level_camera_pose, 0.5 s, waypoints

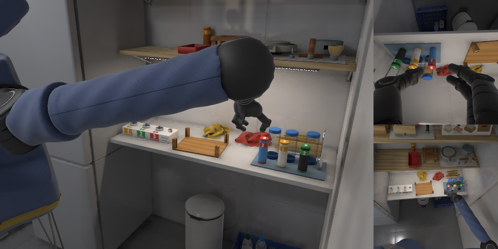R 280 429 1166, 33 78 53, -84 -1 54, 54, tips 0 -39 176, 15 37 178, -15 37 178. Base. Camera 652, 0 34 94, 100 0 0
R570607541533578553416499554054t500500500i500500500m500500500 B500500500

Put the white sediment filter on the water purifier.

R604616541535574557414500552055
